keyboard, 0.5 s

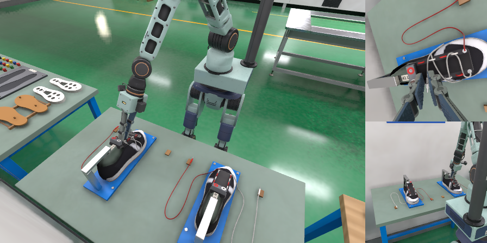R -228 551 475, -33 89 -32, 41 45 80, 12. Base. Camera 698, 1 71 71, 100 -2 0

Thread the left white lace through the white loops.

> d13 r6 s8 k3 q3 l6
